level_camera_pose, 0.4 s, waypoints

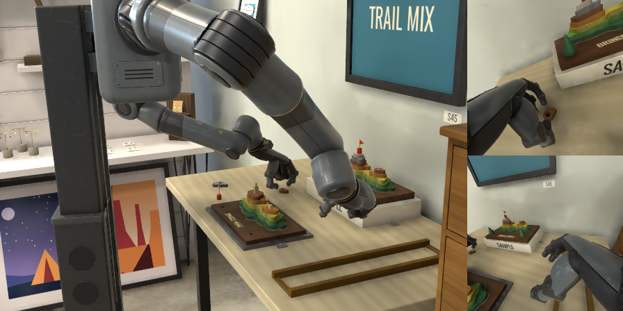R 222 446 1129, -24 74 63, 94 0 35, 64, tips 17 6 124, 27 87 125, 6 87 125, -13 41 66. L 130 551 1588, 9 99 -13, -76 -1 -66, 17, tips 17 -23 108, 26 -69 109, 6 -44 75, -13 -40 67. Base. Camera 566, -1 27 96, 100 3 0
R555612532476574563594500535064t500500500i500500500m500500500r500500500 L533638647509599487424499434017t500500500i500500500m500500500r500500500 B500500500

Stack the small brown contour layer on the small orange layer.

R556612532477574563594500535064 L532640647509599487425499434017m500500499r500500499
